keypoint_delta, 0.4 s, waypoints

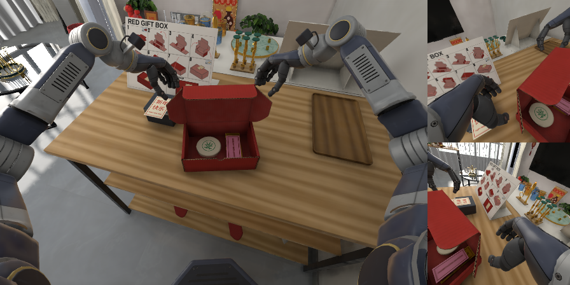R 166 386 528, -37 91 -20, -48 0 88, 49, tips 15 15 124, 21 79 126, 4 79 125, -13 80 121, -27 82 110. L -140 386 513, 39 91 -17, -39 0 -92, 49, tips 15 -15 124, 21 -79 125, 4 -79 125, -13 -79 121, -28 -82 109. Base. Head -3 52. Camera 593, 0 79 61, 100 0 0

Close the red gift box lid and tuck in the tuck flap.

R479524469502503503497499511t500500500i500500500m500501500r500500500l500500500 L524523471499503504503499512t500500500i500500500r500499500l500501500 B500500500
